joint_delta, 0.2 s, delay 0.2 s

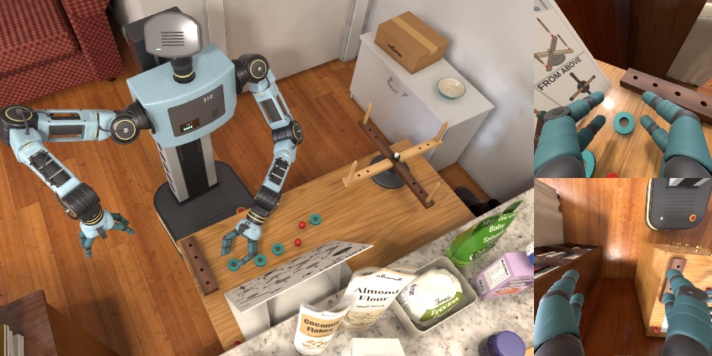R joints 35 119 -29 122 115 -85 -75, 322 -427 931, 0 0 -100, 0 100 0, 112, tips 19 -66 131, 19 66 131, -19 66 131, -19 -66 131. L joints 35 14 -52 90 54 -48 68, 509 -118 757, 31 -77 -56, -93 -37 0, 48, tips 19 32 131, 19 -32 131, -19 -32 131, -19 33 131. Torso joints 567. Base. Camera 1011 -355 2087, -44 31 -84, 56 83 2

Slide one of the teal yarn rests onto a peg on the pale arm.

L496495497486501511490501t500500500i500500500m500500500r500500500 B500500500
